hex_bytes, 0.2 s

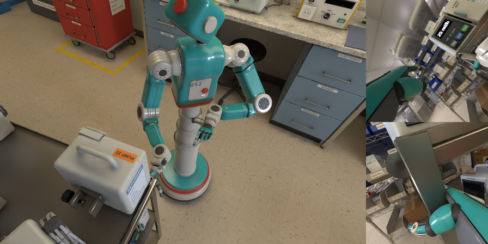R -72 740 277, 35 26 -90, -93 0 -36, 49, tips 10 2 82, 14 60 83, 3 61 83, -8 61 80, -19 60 72. L 83 656 438, -29 54 -79, 23 84 50, 0, tips 22 -51 63, 19 -72 80, 3 -27 42, -6 -25 39, -15 -24 36. Camera 1563, 3 77 64, 100 -4 0

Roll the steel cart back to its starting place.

8008008008008008005BA80081E7FF8007E48008017E18008007E58008007DB7FF800800800800800800FFF800800800800800800800800800800800800800800800
